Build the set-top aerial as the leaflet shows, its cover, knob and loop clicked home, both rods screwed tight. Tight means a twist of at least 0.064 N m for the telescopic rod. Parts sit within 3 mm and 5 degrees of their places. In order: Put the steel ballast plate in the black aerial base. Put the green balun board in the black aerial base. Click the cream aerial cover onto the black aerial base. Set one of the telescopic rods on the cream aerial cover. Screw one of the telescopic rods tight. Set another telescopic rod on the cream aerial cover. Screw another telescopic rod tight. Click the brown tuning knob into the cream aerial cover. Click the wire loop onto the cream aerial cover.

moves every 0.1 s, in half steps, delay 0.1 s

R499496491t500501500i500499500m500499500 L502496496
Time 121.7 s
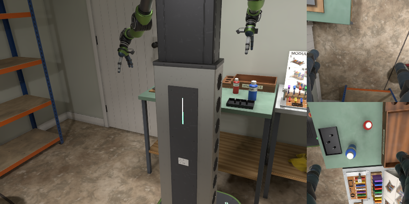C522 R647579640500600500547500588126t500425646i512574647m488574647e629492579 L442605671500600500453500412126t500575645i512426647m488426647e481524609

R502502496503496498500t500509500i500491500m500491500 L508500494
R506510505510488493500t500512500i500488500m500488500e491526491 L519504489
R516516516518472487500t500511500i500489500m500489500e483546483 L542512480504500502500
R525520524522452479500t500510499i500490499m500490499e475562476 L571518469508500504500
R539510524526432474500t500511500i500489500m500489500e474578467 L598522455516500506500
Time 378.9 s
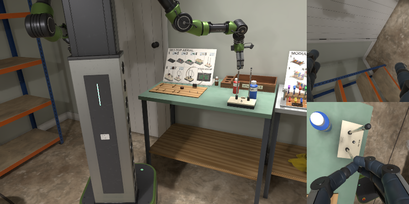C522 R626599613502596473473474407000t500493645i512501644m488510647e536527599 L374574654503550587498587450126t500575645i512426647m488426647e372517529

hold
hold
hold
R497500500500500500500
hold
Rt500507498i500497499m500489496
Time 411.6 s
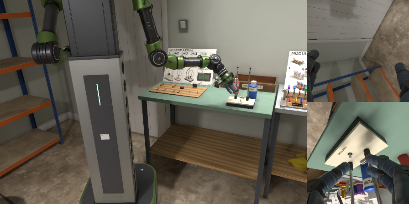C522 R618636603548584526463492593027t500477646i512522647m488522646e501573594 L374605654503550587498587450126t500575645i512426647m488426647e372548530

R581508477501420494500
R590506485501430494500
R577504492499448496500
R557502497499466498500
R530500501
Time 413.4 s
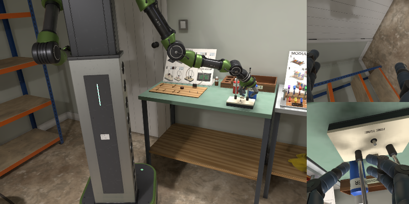C522 R637640600525583550415494553027t500477646i512522647m488522646e527563588 L374605654503550587498587450126t500575645i512426647m488426647e372548530

R508534521
R507530520
R504516512500500500500
hold
L497500500
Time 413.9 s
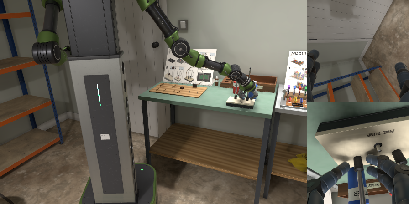C522 R639647604525583551415494552027t500477646i512522646m488522646e533560589 L374605654503550587498587450126t500575645i512426647m488426647e372548530

R498500501
hold
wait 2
R500500500t500505500i500496500m500496500
R501500502500502500500
Rt500505500m500495500
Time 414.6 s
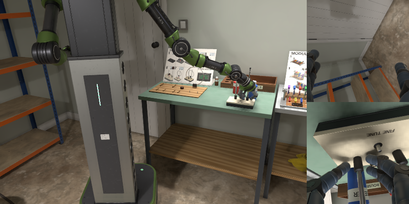C522 R639647604525583551415494552024t500479646i512521646m488520646e533560589 L374605654503550587498587450126t500575645i512426647m488426647e372548529

Rt500505500i500495500m500495500
R500502500t500505500i500495500m500496500
Rt500505500i500495500m500495500
Rt500505500i500495500m500495500
Rt500500499i500494500m500495500
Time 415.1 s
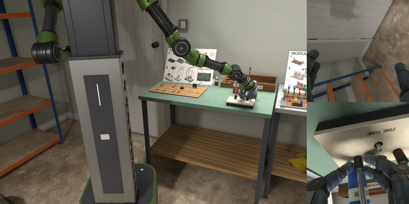C522 R639647604525582551415494553013t500486646i512519647m488514646e534559589 L374605654503550587498587450126t500575645i512426647m488426647e372548529

Rt500500499i500493499m500495500
Ri500493499m500500499
R498504501499504498500i500493499m500501500
R498504501499510498500i500493499
R497506502500520500500i500493499
R497508502500530500500i500493499
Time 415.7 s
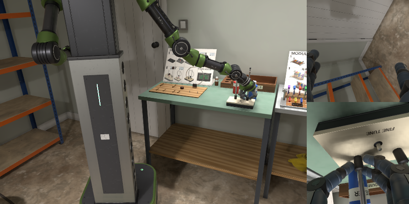C522 R639646604526583550416494554012t500485645i512517647m488513647e533560589 L374605654503550587498587450126t500575645i512426647m488426647e372548529

R497508502500538500500
R497508502499542498500t500500501i500494500
R497508502499540498500t500500501i500494500
R497506502499536498500
R498506501499526498500t500509496i500495498m500493497
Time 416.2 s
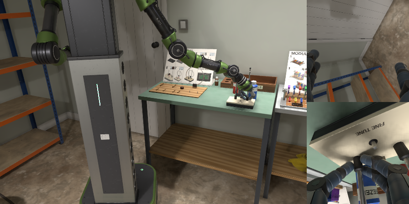C522 R639647604537583542432493573011t500485646i512512647m488513647e528563592 L374605654503550587498587450126t500575645i512426647m488426647e372548529

Rt500524487i500485493m500482492
Rt500535476i500475486m500473485
R500506500t500536475i500472484m500472484
Rt500534477i500472485
Rt500533478
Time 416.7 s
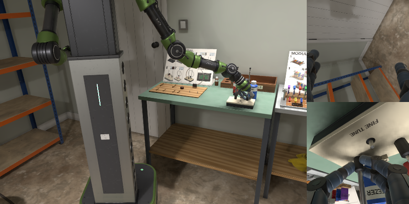C522 R639647604542583538441493580004t500489644i512511645m488509646e527563593 L374605654503550587498587450126t500575645i512426647m488426647e372548529

R497504500499502498500m500476486
R497504500499510498500
R496504501499518498500
R496504501499524498500
R496504501499526498500
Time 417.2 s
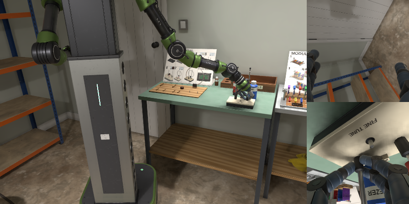C522 R639647604543583536444494583003t500489644i512511645m488508646e527563594 L374605654503550587498587450126t500575645i512426647m488426647e372548529

hold
R497504500500512497500
hold
R497504500
hold
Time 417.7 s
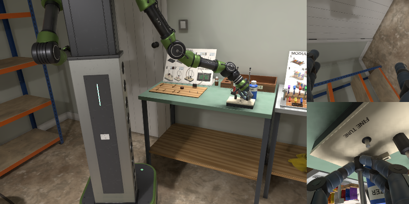C522 R639647604547583531453494588004t500489644i512511645m488508646e527563595 L374605654503550587498587450126t500575645i512426647m488426647e372548529

hold
R497500500499502498500t500518491i500485495m500486494
R497498500499500498500t500501500i500499500m500499500
Rt500499500i500501500m500501500
R497498500500498497500t500498499i500503500m500502499
R494490495502494499500t500497499i500504500m500503499
R490480490500488500500t500493500i500509501m500510500
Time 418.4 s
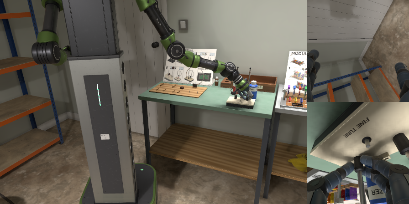C522 R639647604547583531452494588009t500485644i512513645m488511646e526564595 L374605654503550587498587450126t500575645i512426647m488426647e372548529

R483464480500478500500t500491501i500510501m500512500
R480452475500470500500t500494501i500506501m500511500
R480452475502468499500t500497501m500505500
R485460482500474497500m500500501
R489476488499484498500
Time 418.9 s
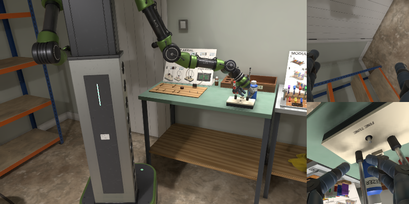C522 R635640600540583539438494578028t500477645i512522646m488524646e520567592 L374605654503550587498587450126t500575645i512426647m488426647e372548529

Rm500498500
hold
hold
hold
R486498498500496500500t500491500i500509500m500509500
R471498494498492501500t500486500i500514500m500514500
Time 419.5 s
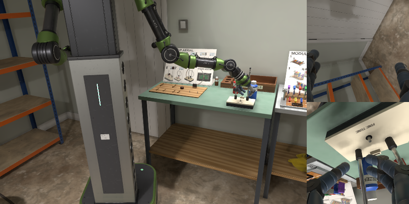C522 R635638599539583540434494575027t500477645i512522646m488522647e518567591 L374605654503550587498587450126t500575645i512426647m488426647e372548529

R449498497495484503500m500513500
R429496506492476506500i500508500
R410496529489470508500
R398494553487464509500
R394494575487462509500
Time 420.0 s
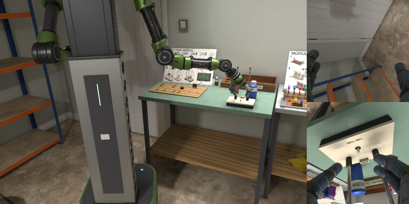C522 R624637600531586541426495567054t500464645i512535646m488535647e509571591 L374605654503550587498587450126t500575645i512426647m488426647e372548529

R393494591486462508500
R395494601487462506500
R397494607487462506500
R401496609486462505500
R404496610486462505500
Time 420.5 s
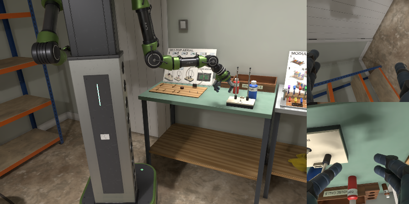C522 R602636619516591538411497545055t500463645i512536646m488536647e493574593 L374605654503550587498587450126t500575645i512426647m488426647e372548529

R406498613485464503500
R407500615485464503500
R408502616487464502500
R408502616487464502500
R409502618488466501500
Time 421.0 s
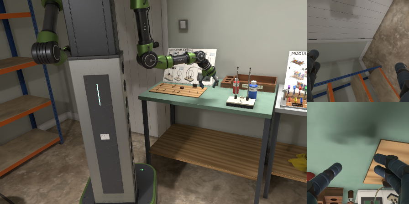C522 R582636642505595530402498521055t500463645i512536646m488536647e485574592 L374605654503550587498587450126t500575645i512426647m488426647e372548529

R411502620490470500500
R412504618490474500500
R411506617492478499500
R411506617494484499500
R411506617
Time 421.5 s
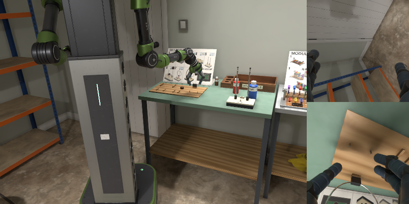C522 R564637667500598522400500500055t500463645i512536646m488536647e486574594 L374605654503550587498587450126t500575645i512426647m488426647e372548529

R416506610
R424508600
R439506577
R459504553
R476502529
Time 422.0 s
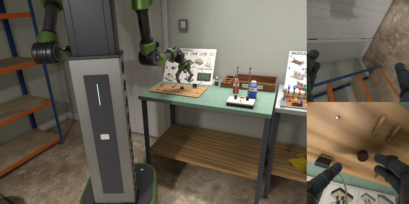C522 R548639689499598520400500496055t500463645i512536646m488536647e489573602 L374605654503550587498587450126t500575645i512426647m488426647e372548529

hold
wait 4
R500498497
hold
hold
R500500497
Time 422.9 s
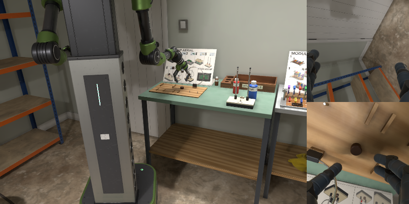C522 R545639693499598521400500496055t500463645i512536646m488536647e489573604 L374605654503550587498587450126t500575645i512426647m488426647e372548529

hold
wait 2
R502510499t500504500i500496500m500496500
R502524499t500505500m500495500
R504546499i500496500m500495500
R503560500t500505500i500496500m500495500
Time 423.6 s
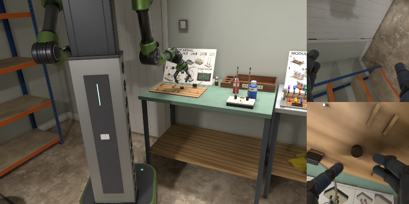C522 R545642693499598521400500496049t500467645i512533646m488532647e490573604 L374605654503550587498587450126t500575645i512426647m488426647e372548529

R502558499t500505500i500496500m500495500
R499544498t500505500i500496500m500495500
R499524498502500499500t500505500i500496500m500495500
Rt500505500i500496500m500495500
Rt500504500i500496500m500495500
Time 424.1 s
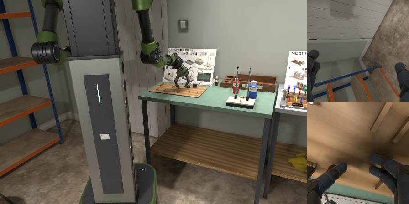C522 R546652693499598521400500496036t500474645i512528646m488526647e491573607 L374605654503550587498587450126t500575645i512426647m488426647e372548529

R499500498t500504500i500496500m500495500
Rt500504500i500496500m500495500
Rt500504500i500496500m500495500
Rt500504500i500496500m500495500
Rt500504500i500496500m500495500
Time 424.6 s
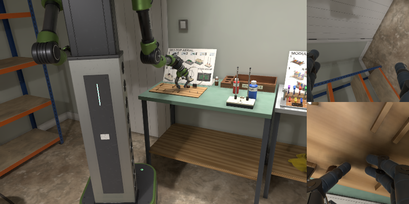C522 R545652693499598521400500496023t500480645i512522646m488519647e491573606 L374605654503550587498587450126t500575645i512426647m488426647e372548529

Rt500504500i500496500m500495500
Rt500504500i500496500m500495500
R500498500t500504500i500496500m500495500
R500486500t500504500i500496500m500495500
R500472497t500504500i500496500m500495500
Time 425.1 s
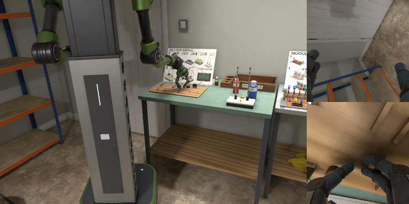C522 R546652693499598521400500496011t500486645i512516646m488512647e491573606 L374605654503550587498587450126t500575645i512426647m488426647e372548529

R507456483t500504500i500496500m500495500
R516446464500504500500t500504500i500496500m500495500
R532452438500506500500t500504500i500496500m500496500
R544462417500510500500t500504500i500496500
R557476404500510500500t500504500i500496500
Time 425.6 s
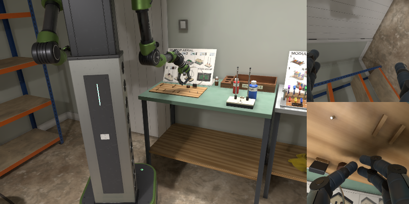C522 R549643686500598521400500498000t500492645i512511646m488505647e489573602 L374605654503550587498587450126t500575645i512426647m488426647e372548529

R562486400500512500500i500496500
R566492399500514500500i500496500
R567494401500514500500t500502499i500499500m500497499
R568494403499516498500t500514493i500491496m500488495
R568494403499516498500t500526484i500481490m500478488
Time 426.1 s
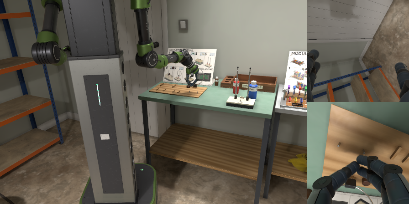C522 R562640666501598522400499507000t500495645i512506646m488504647e485574594 L374605654503550587498587450126t500575645i512426647m488426647e372548529

R567496401499514498500t500530478i500476486m500474484
R569494400499514498500t500520487i500485492m500482490
R567496401499514498500t500510494i500492496m500491495
R567494401499512498500t500505497i500496498m500495497
R567496401499510498500t500500499i500500499m500499500
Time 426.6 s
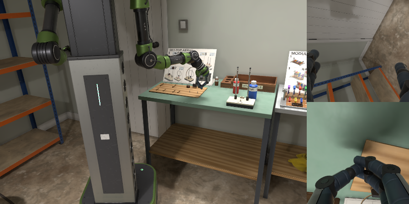C522 R576639645504598522402500517000t500502641i512502644m488499644e484574592 L374605654503550587498587450126t500575645i512426647m488426647e372548529

R570496402499508498500t500495502i500504502m500503502
R572496405500506500500t500494502i500504502m500504502
R573498406500504500500i500504502
R577498409
R580498409m500504501
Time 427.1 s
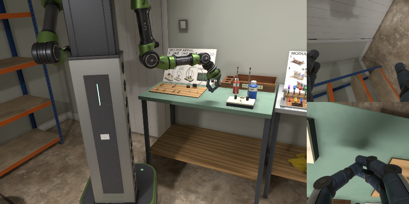C522 R591639625504598522402500522000t500499642i512504645m488501646e488574593 L374605654503550587498587450126t500575645i512426647m488426647e372548529

R583498412t500495501i500504501
R585498416
R586496420m500504501
R582496425t500495502m500505502
R568494440
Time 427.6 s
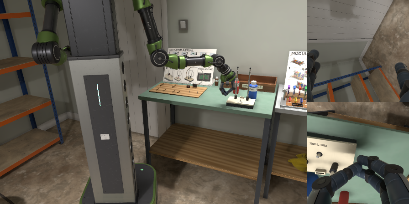C522 R609639607504598522402499522000t500498641i512507646m488501645e502572593 L374605654503550587498587450126t500575645i512426647m488426647e372548529

R549496455t500495501m500506502
R529496475
Rt500495501
R502496496t500495502i500499500
Rt500495502m500507503
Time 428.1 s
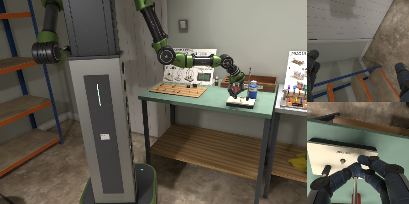C522 R617639600505598521402500522000t500497640i512508646m488501645e512570591 L374605654503550587498587450126t500575645i512426647m488426647e372548529

Ri500498500
Rt500493502i500497500m500504501
Rt500494502m500501500
hold
R497498502t500498501m500499499
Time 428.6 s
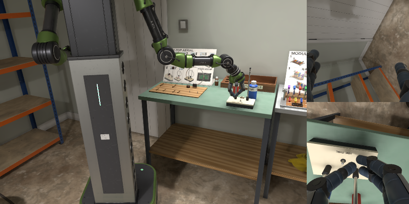C522 R617638599505598521403500522001t500488644i512505646m488508648e512570591 L374605654503550587498587450126t500575645i512426647m488426647e372548529

Rm500498500
Rt500496501i500501501m500499500
Rt500509495i500491496m500490495
Rt500523486i500480489m500479488
Rt500533477i500472482m500472482
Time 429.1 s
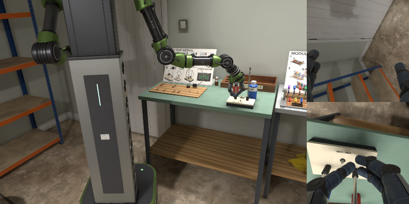C522 R617638600505598521403500522000t500490642i512501645m488502645e512570591 L374605654503550587498587450126t500575645i512426647m488426647e372548529

Rt500525483i500479486m500479486
R493498505t500517489i500485490m500486491
R484498512500502500500t500499499i500504499m500505500
R468500528500504500500t500477506i500525505m500526505
R446502548502508499500t500467507i500532505m500529505
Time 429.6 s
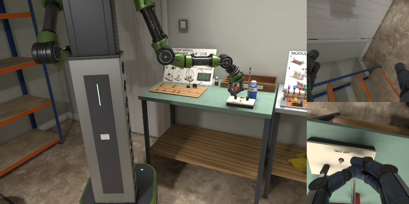C522 R616638601505598521403500523000t500498637i512498642m488499642e511570592 L374605654503550587498587450126t500575645i512426647m488426647e372548529

R424502569504514499500m500530505
R408502585507522500500t500483503i500520502m500520502
R400502595508526501500t500495501m500511501
R401502602510530500500i500505500m500505500
R401502606510534500500m500501500
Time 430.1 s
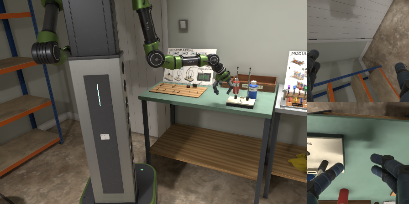C522 R600639617508597524406499535048t500466645i512531647m488532647e497573593 L374605654503550587498587450126t500575645i512426647m488426647e372548529

R406502610512536499500t500501500
R410502615512538496500
R414504617512538496500
R415504619512540496500t500501501i500499500m500499500
R419506621512540496500
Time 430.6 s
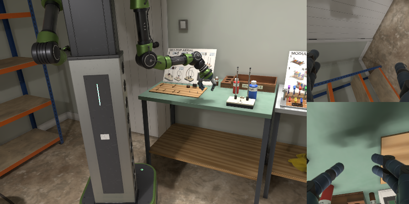C522 R581640640517595528419497558047t500467645i512532647m488532647e484574592 L374605654503550587498587450126t500575645i512426647m488426647e372548529

R419508621512540496500
R421508620512538496500
R420508623512538496500
R420508623511538495500
R420508623511538495500
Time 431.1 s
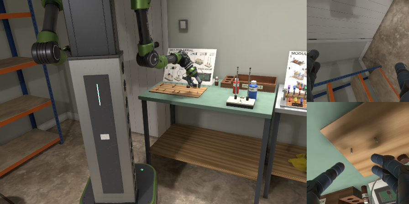C522 R565641666528592529438495579046t500468646i512531647m488531647e486574595 L374605654503550587498587450126t500575645i512426647m488426647e372548529

R422508621510540493500
R431504617510540493500
R447500609510540493500
R466494590508536494500
R483492566507528495500
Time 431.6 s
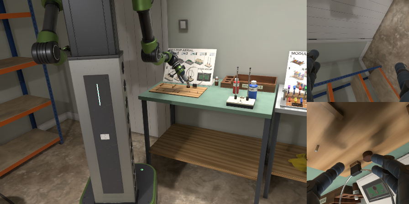C522 R551643690542587524463492592046t500468646i512531647m488531647e491571613 L374605654503550587498587450126t500575645i512426647m488426647e372548529

R494492541503518498500
R501494519
hold
hold
hold
